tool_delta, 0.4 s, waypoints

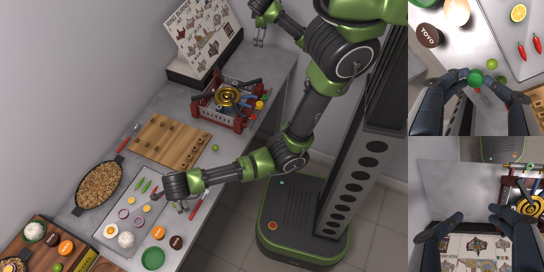R 159 935 1191, -3 100 1, -35 0 -94, 44, tips 0 -32 145, 12 30 146, -12 30 147. L -184 1086 516, 2 100 -5, -40 6 91, 24, tips 0 20 145, 12 -19 146, -12 -21 147. Base. Camera 2011, -7 80 59, 100 9 0

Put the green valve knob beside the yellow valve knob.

R495474506502500509501t500499500i500499500m500501500 L368550477499501519485t500488496i500509497m500512496 B500500500
